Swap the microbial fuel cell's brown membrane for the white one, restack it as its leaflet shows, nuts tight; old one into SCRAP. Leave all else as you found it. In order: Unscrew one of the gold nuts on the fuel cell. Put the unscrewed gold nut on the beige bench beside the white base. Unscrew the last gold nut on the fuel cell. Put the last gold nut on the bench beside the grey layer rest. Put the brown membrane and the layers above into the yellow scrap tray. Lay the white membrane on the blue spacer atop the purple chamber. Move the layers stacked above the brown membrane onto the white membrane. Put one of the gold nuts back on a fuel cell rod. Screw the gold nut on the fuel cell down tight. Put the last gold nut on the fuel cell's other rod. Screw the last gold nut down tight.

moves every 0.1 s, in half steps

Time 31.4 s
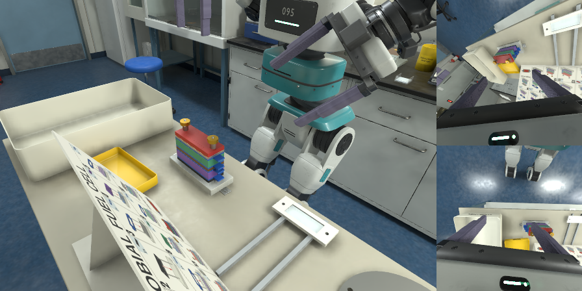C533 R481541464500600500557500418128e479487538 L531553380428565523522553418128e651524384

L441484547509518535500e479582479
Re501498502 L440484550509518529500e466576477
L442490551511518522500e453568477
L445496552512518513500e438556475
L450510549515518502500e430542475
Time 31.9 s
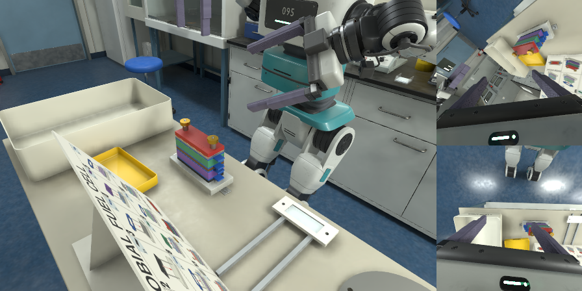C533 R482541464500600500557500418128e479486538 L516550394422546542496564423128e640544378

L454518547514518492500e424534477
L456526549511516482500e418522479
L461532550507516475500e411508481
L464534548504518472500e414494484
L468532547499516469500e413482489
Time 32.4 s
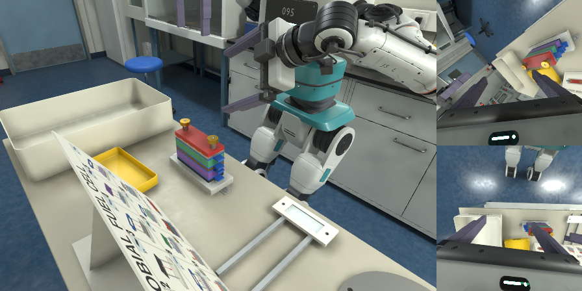C533 R481541464500600500557500418128e479486538 L504559407442557558498571429128e616549372

L473530544491514469500e412472493
L480528537486514469500e418462498
L484526530482512468500e421454503
L487522521476508470500e427448507
Re500500500 L491516511474504470500e435444511
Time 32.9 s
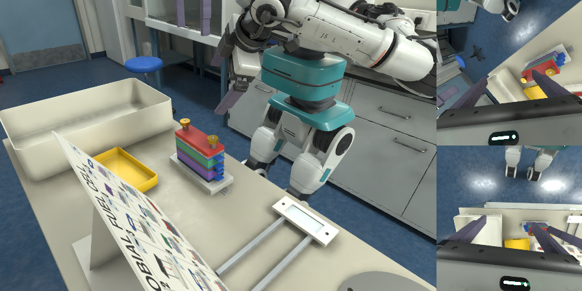C533 R481541464500600500557500418128e479486538 L499566416469580551510556418128e593537372

L494512502473502473500e438442517
L498508492470500476500e449440519
L500502485470498478500e454440522
L501494481471496480500e461440524
L502492479471494481500e466446525
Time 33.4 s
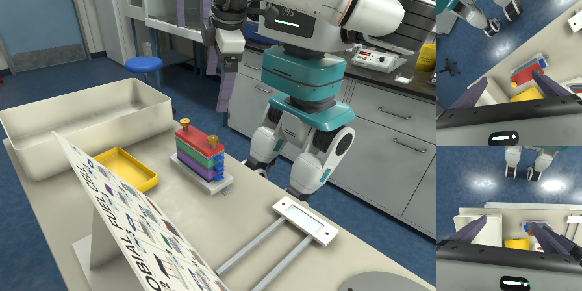C533 R482541464500600500557500418128e479486538 L499566413489596526522528407128e579521378

L503490476473494485500e472454523
L503486474475494487500e478458523
L503484476478494490500e482462522
L502486480481494493500e487468519
L504486484484494494500e490474516
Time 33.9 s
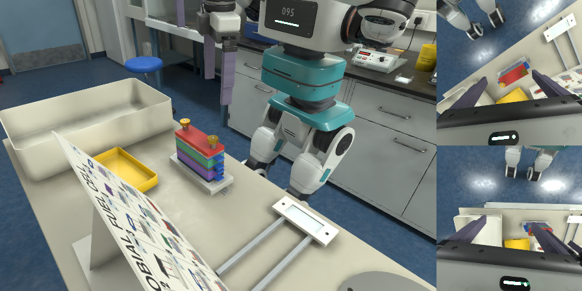C533 R481541464500600500557500418128e479487538 L500563407498600505529505405128e573510384

L502488487488496495500e493480512
L502494491493498496500
L501496496
hold
L500500500
hold
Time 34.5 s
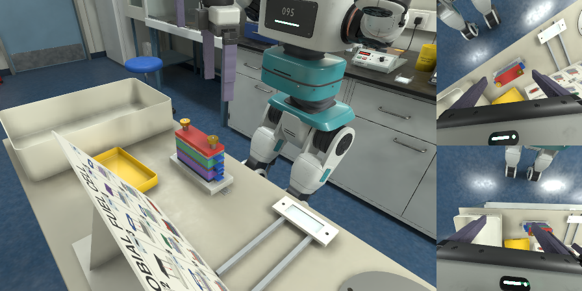C533 R482541464500600500557500418128e479486538 L500561405500600500531500405128e571507386

hold
B502500503
B507500514
B514500531
L501502496 B521501546
R501502496 L501502496500498500500 B526502557
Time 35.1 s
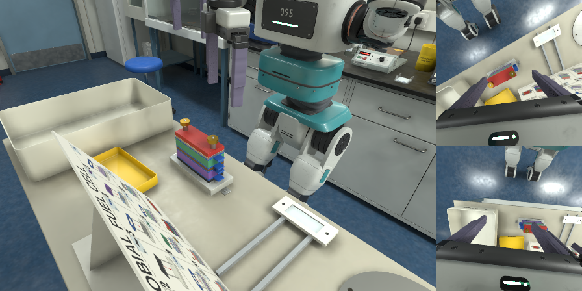C533 R481541452500600500564500423128e472487526 L505561395500600500539500408128e577507382

R501500496 L501502498 B529502563
B530501565
B528501561
B524501553
B519501541
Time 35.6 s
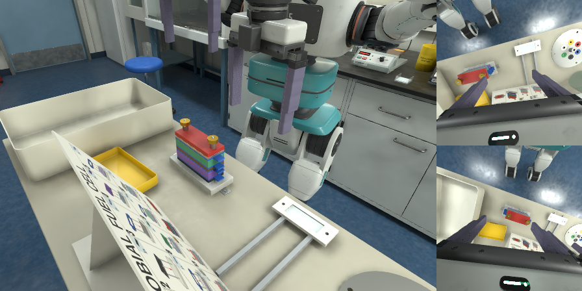C533 R484541419500600500580500440128e459486488 L521561368500600500560500420128e595507373

B512501525
R499500502 L499498502 B504500509
R499500504 L497498503
hold
L500500500
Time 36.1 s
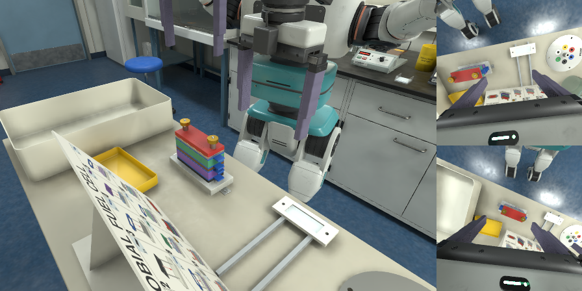C533 R486541413500600500583500444128e457487481 L524561365500600500564500423128e598507372

R499500498
hold
hold
hold
R500502500500502500496
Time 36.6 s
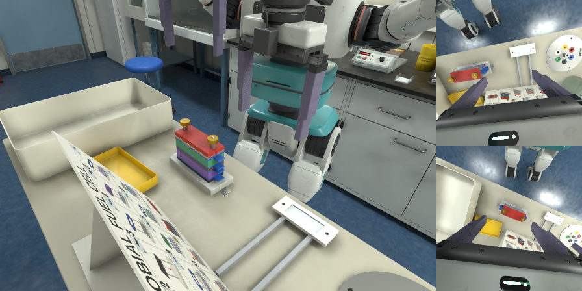C533 R486541413500600500583500444128e457487481 L525561364500600500564500423128e598507372

R496514501500510500500
R492530500500520500487
R488548502500528500500
R484566501500534500487
R478580503500538500500e481520506
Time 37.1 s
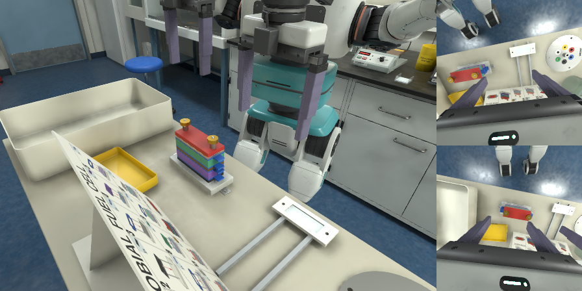C533 R483554413500600500567500425102e454489482 L525561364500600500564500423128e598507372

R476586503500538500492e481520506
R480580502500536500500e484520503
R484570501499536498496e488518502
R486550502500532500500
R492532502500524500500
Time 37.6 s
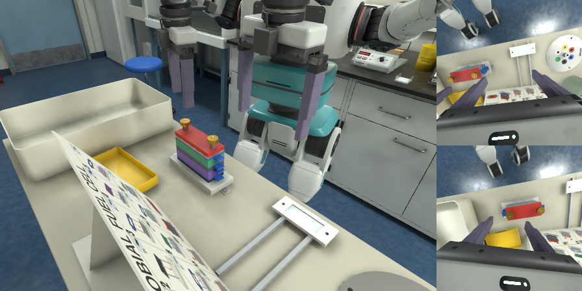C533 R478573414500600501538500408090e450494483 L525561364500600500564500423128e598507372

R496514499500512500500
hold
R500500500
hold
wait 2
R502520499498510501474
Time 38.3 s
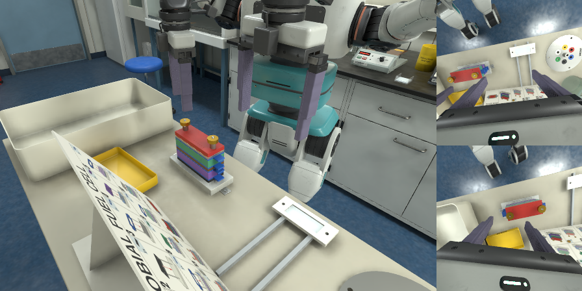C533 R477574414500600500535500406090e450495483 L525561364500600500564500423128e598507372

R504542499498520501460
R504556501500530500460
R504562501500534500460
R504552499500530500500
R502538499500532500500e503502489
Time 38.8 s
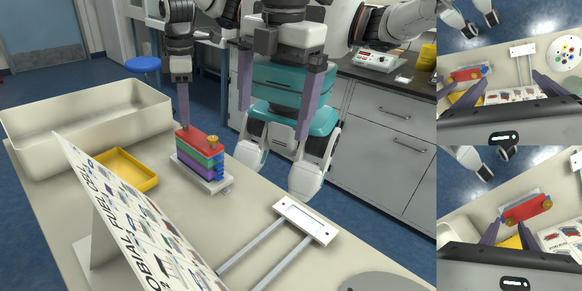C533 R478588414500600500510500400050e449499479 L525561364500600500564500423128e598507372

R500520500500558500500e509488495
R500504500500588500500e514480498
R500498500500602500500e507488502
R500500500498606501500
R500500500498606501500e499500502
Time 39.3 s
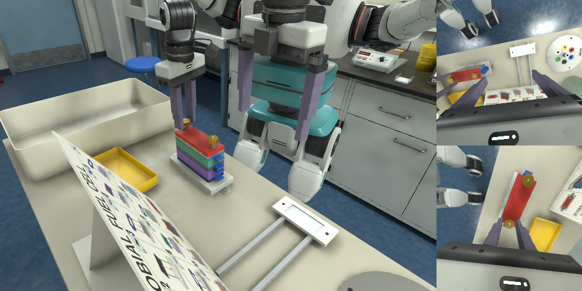C533 R478591414500600500435500424038e452495478 L525561364500600500564500423128e598507372

R500498500500606500500
R498500501500606500500e498504501
R500500500500606500500
R500502500499606498500e498502501
R499500498500606500500e496502501
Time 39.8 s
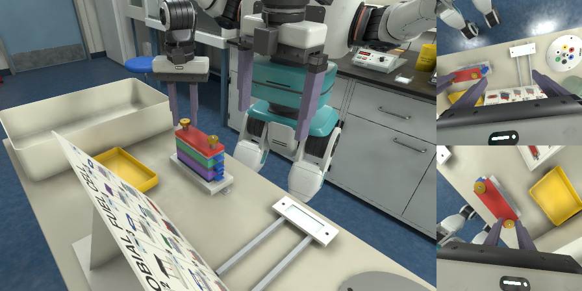C533 R478591414500600500401500517038e452495478 L525561364500600500564500423128e598507372

R500500500500606500500e498502499
R500500500500598500475e500500500
R501500502500558500500
R500498500500510500500
R500500500500456500500
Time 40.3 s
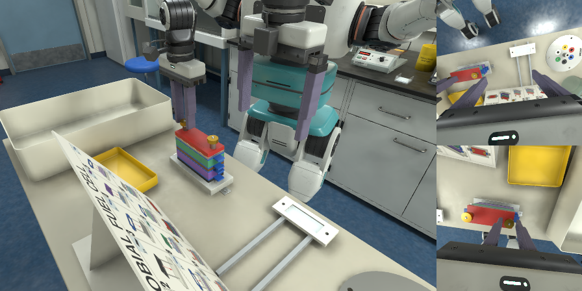C533 R478591414500600500431500573030e451496478 L525561364500600500564500423128e598507372

R500500500500412500500
R500500500500394500500
R500500500500392500500
R500500500500392500500e488520502
R500500500500392500500
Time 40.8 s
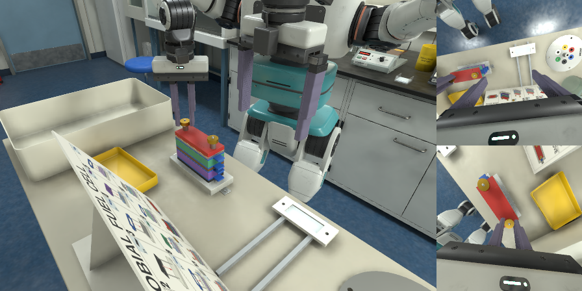C533 R478591414500600500401500486026e447502479 L525561364500600500564500423128e598507372

R500500500500392500500
R500500500500392500500
R500500500500392500500e494514500
R500500500500392500500
R500500500500392500500
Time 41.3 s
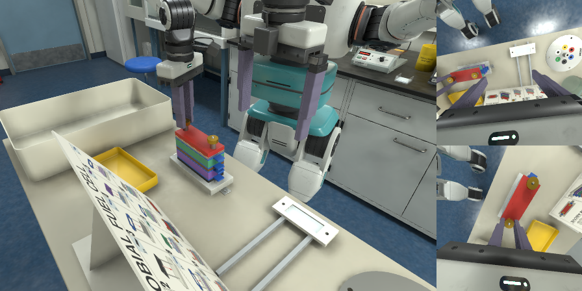C533 R478590414500600500462500408026e445507479 L525561364500600500564500423128e598507372

R500500500500392500500
R500500500500392500500e494512502
R500500500500392500500
R500500500500392500500
R500500500500392500500e496510501
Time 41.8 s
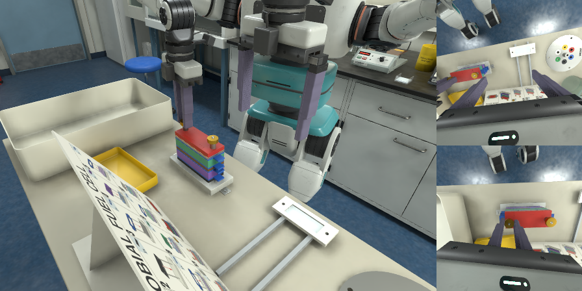C533 R478590414500600500561500421026e443512479 L525561364500600500564500423128e598507372

R500500500500392500500
R500500500500392500500
R500500500500392500500
R500500500500400500500e496510501
R500500500500438500500
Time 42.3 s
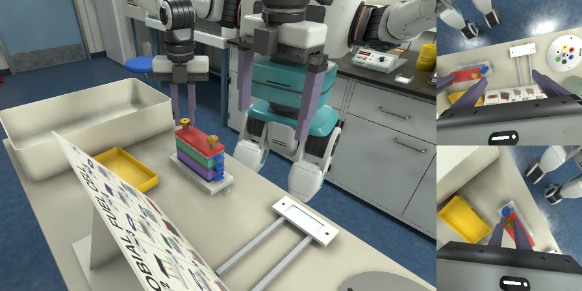C533 R478590414500600500599500510026e442516479 L525561364500600500564500423128e598507372

hold
R500500500500496500500
hold
hold
R500500500500502500511
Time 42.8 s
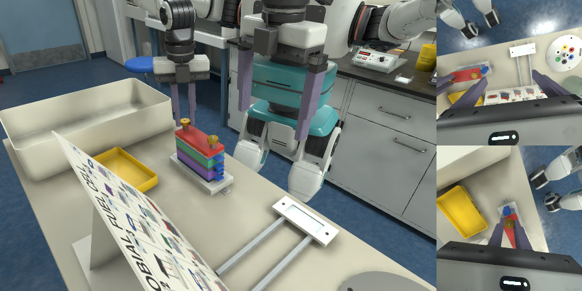C533 R478590414500600500598500520026e442516479 L525561364500600500564500423128e598507372

R500500500500510500500
R500500500500548500500
R500500500500586500500e502488501
R500500500500602500500
R500500500500604500500
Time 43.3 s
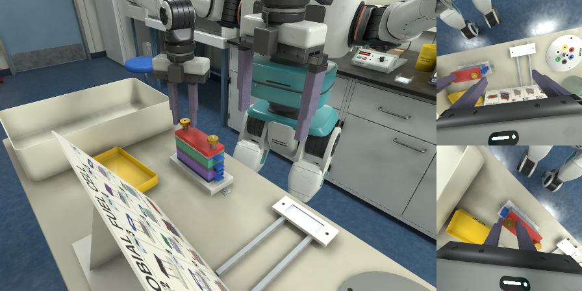C533 R478590414500600500594500465037e442514479 L525561364500600500564500423128e598507372

R500500500500604500500e505482503
R500500500499604498500
R502500499500604500500
R500500500500604500500
R500500500500604500500e505482503
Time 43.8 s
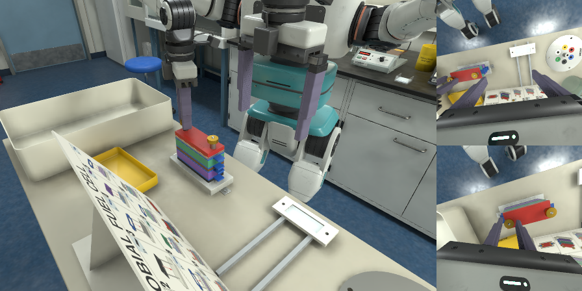C533 R478591414500600500520500402037e444511479 L525561364500600500564500423128e598507372

R500500500500606500500
R500500500500606500500
R500502500500604500500e507482502
R500500500498604501500
R500500500500604500500
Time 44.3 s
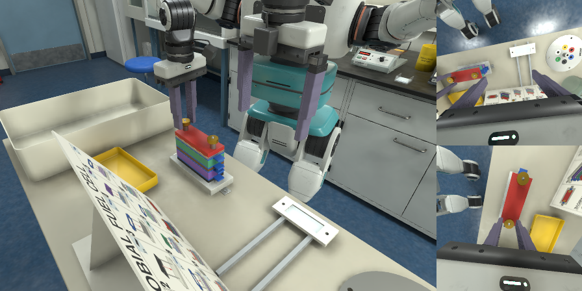C533 R478591414500600500427500431037e446505479 L525561364500600500564500423128e598507372

R501500502500604500500
R500500500500604500500e511476501
R500500500500604500500
R500500500500604500500
R500500500500604500500
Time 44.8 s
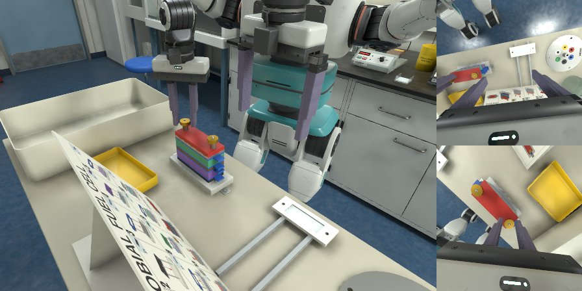C533 R478591414500600500403500525037e448500479 L525561364500600500564500423128e598507372

R502500499500604500500e516474499
R500500500500604500500
R500500500500604500500e510486499
R500500500500606500500e504494499
R500500500500606500500e500500500
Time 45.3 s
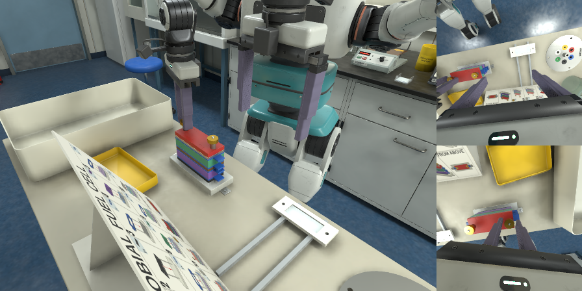C533 R478591414500600500470500595037e451496478 L525561364500600500564500423128e598507372

R500500500500604500500e500500500
R500500500500604500500
R500500500500604500500
R500500500500596500476
R500500500502558499500
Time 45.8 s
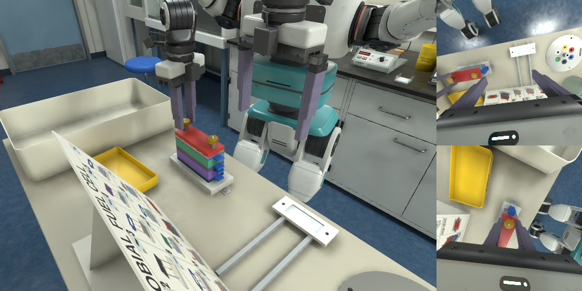C533 R478591414500600499563501578037e454492478 L525561364500600500564500423128e598507372

R500500500502510499500
R498500501500454500500
R500500500500412500500
R500500500500396500500
R500500500498394501500
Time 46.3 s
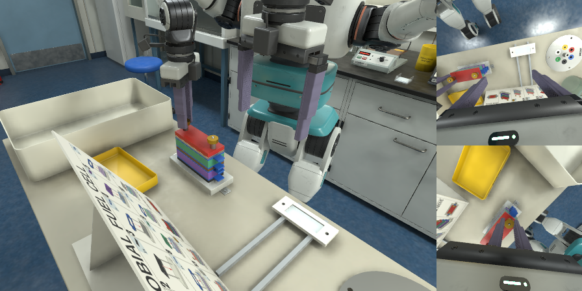C533 R478591414500600500520500598025e451496478 L525561364500600500564500423128e598507372

R500500500500392500500
R500500500500392500500e488520502
R500500500500392500500
R500500500500392500500
R500500500500392500500
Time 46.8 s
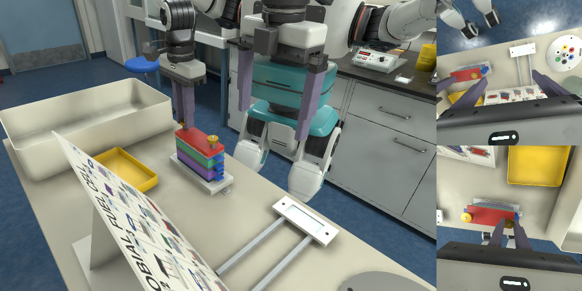C533 R478591414500600500425500567025e447502479 L525561364500600500564500423128e598507372

R500500500500394500500e490518501
R500500500500394500500
R500500500500392500500
R500500500500392500500e494514500
R500500500500392500500
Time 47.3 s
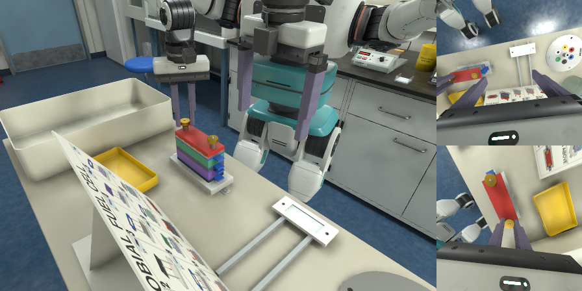C533 R478591414500600500405500470025e445507479 L524561364500600500564500423128e598507372

R500500500500392500500
R500500500500392500500
R502500499500392500500e498510499
R502500499500394500500
R502500499500394500500
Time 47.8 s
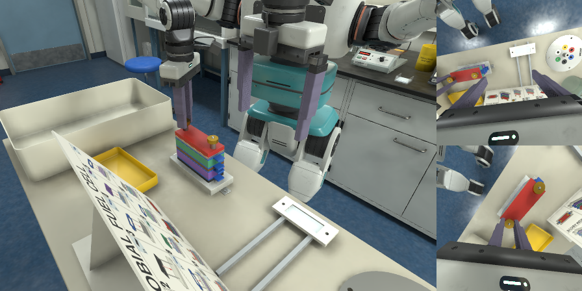C533 R478591414500600500478500403025e443512479 L525561364500600500564500423128e598507372

R502500499500392500500
R502500499500392500500
R502500499500392500500e498510499
R500500500500392500500
R501500502500392500500
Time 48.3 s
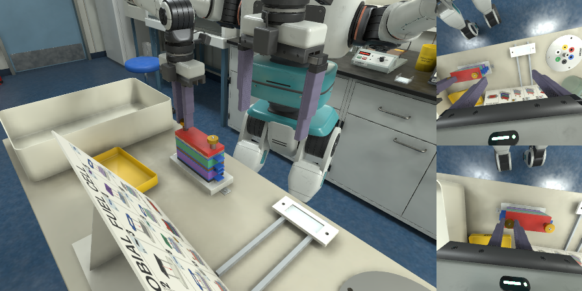C533 R478591414500600500573500431025e442516479 L525561364500600500564500423128e598507372

R501500502500392500500e499508498
R501500502500392500500
R501500502500392500500
R501500502500400500500
R500500500500440500500
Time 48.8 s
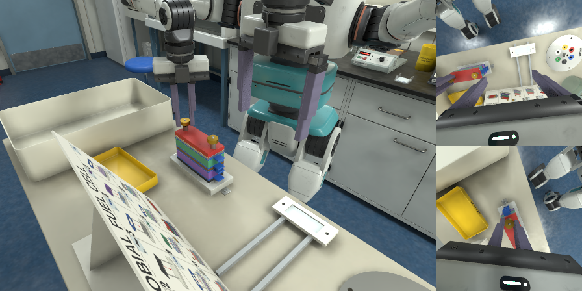C533 R478591414500600500597500526025e441519479 L525561364500600500564500423128e598507372

R500500500500480500500
hold
hold
R501500502500502500512
R501500502500510500500
R500500500500548500500e502486501
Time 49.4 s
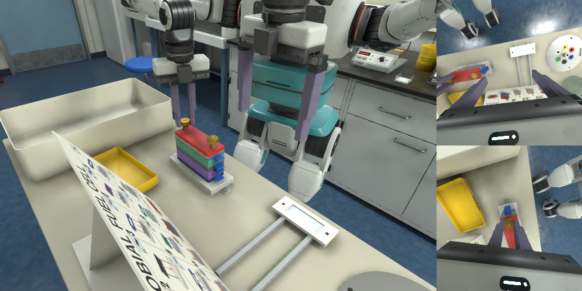C533 R478591414500600500595500531026e441520479 L525561364500600500564500423128e598507372

R500500500500588500500
R500498500500604500500
R500500500500606500500
R500500500500608500500e504488499
R500500500500608500500
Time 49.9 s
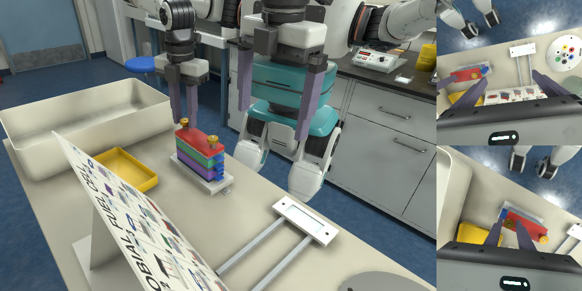C533 R478591414500600500581500441037e442516479 L525561364500600500564500423128e598507372

R500500500500608500500
R500500500500608500500e504484501
R500500500500606500500
R500498500500606500500
R500500500500608500500e504486501
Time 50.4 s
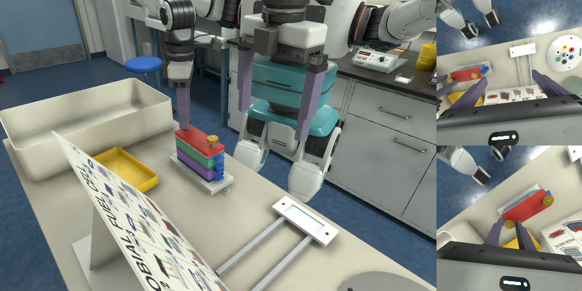C533 R478590414500600500490500400037e443513479 L525561364500600500564500423128e598507372

R500500500500608500500
R500500500500606500500
R500500500498606501500e505482503
R500500500498608501500
R500500500500608500500
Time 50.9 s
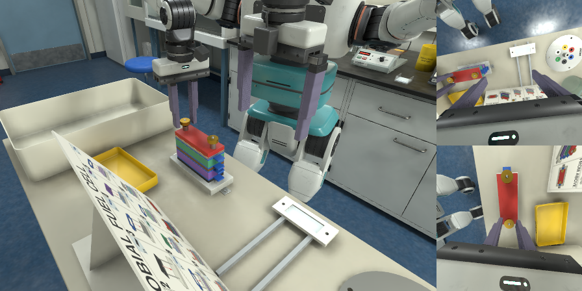C533 R478590414500600500409500458037e444508479 L525561364500600500564500423128e598507372

R500500500500608500500e508482500
R500498500500608500500
R500500500500606500500e511478501
R500500500500606500500
R502500499500608500500
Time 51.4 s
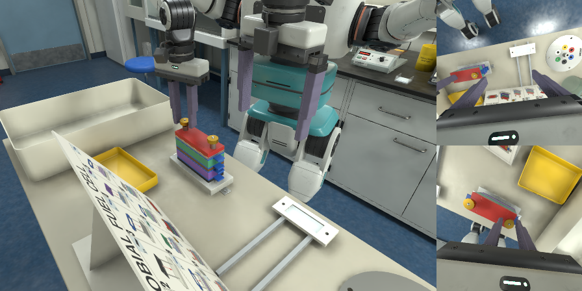C533 R478590414500600500418500557037e447503479 L525561364500600500564500423128e598507372

R500500500500608500500
R500500500500606500500e515474500
R500500500500606500500
R500498500500608500500
R500500500500608500500
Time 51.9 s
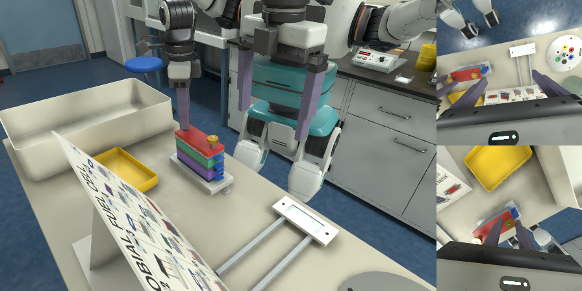C533 R478590414500600500507500600037e451497479 L525561364500600500564500423128e598507372

R500500500500606500500
R500500500500598500476
R500500500500560500500
R500500500500510500500
R500500500500454500500
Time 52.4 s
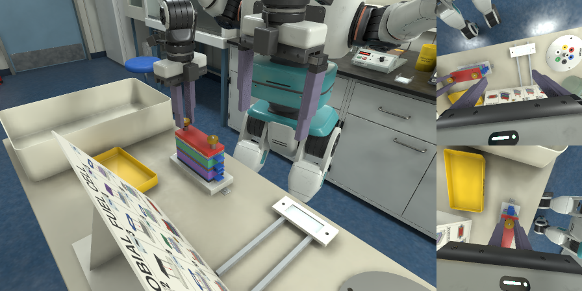C533 R478591414500600500567500575025e454493478 L525561364500600500564500423128e598507372

R500500500500412500500e486516502
R500500500500396500500
R500500500500392500500
R500500500500392500500
R500500500500392500500
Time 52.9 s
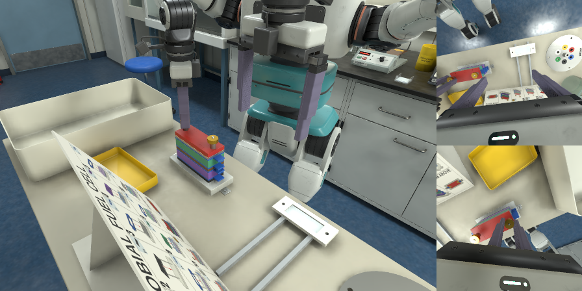C533 R478590414500600500478500597025e449499479 L525561364500600500564500423128e598507372

R500500500500392500500
R500500500500394500500e492516500
R500500500500394500500
R500500500500392500500
R500498500500392500500
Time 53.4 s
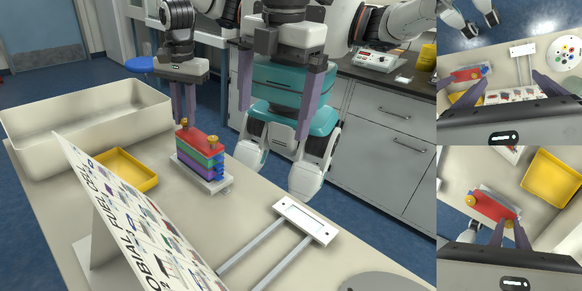C533 R478590414500600500405500530025e446505479 L525561364500600500564500423128e598507372

R500498500500392500500
R500498500500392500500e494512500
R500498500500392500500
R500498500500392500500
R500498500500394500500
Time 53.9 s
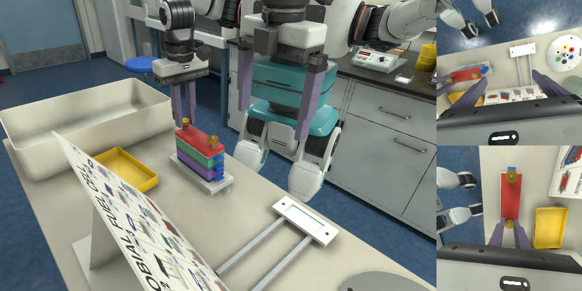C533 R478590414500600500426500433025e444510479 L525561364500600500564500423128e598507372

R500498500500394500500e496512501
R500498500500392500500
R500498500500392500500
R500498500500392500500e496508501
R500498500500392500500
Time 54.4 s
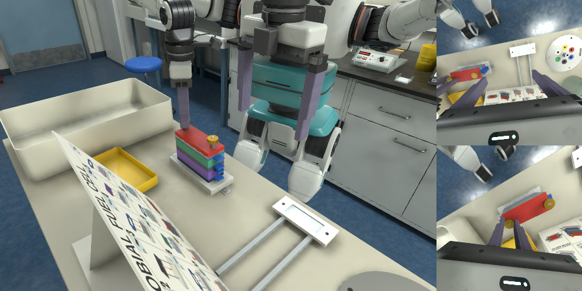C533 R478590414500600500520500402025e442514479 L525561364500600500564500423128e598507372

R500498500500392500500
R500498500500394500500
R500498500500394500500e498506501
R500498500500392500500
R500498500500392500500
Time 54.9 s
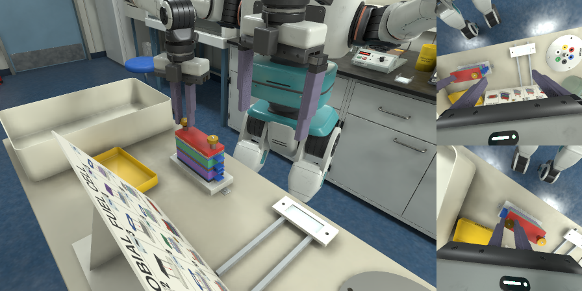C533 R478590414500600500594500467025e441517479 L525561364500600500564500423128e598507372

R500498500500392500500
R500498500500400500500
R500498500500438500500e500500500
hold
hold
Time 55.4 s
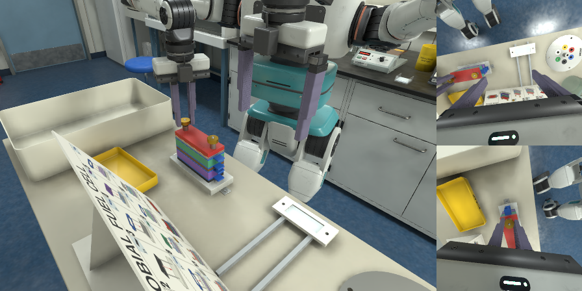C533 R478590414500600500594500535025e441519479 L525561364500600500564500423128e598507372

R500498500500500500500
R500498500500500500512 L500500500500502500500
L500502500500510500500
R500498500500510500500 L498502501500518500500
R500498500500548500500 L499502502500526500500
R501502502500588500500 L499504502500534500496
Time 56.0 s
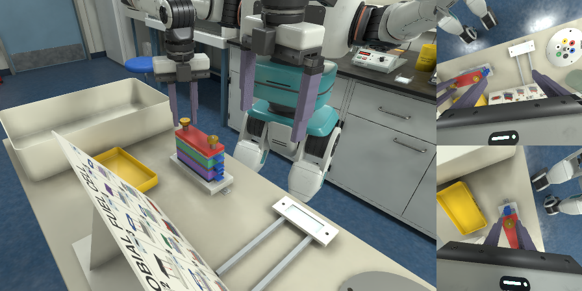C533 R478590414500600500598500519037e441519479 L524562364500600500553500415128e598508372

R501502502500604500500 L498504501500536500500
R500500500500606500500e504488499 L498504501500536500495
R499500498499608498500 L499504502500536500500
R500500500499608498500e504484501 L501502502500536500500
R501500502500608500500 L500502500500536500500
